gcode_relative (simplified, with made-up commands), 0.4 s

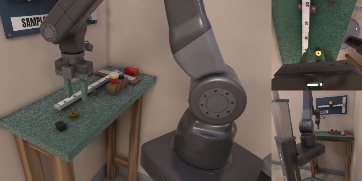R 419 220 916, 1 0 -100, -76 -65 0, 45. Base. Camera -177 396 1241, 73 -51 -45, -55 -83 5

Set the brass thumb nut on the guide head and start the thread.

G91 G1 X-26.5 Y24.3 Z-7.5 A-0.1 B0.1 C2.6 S45.3
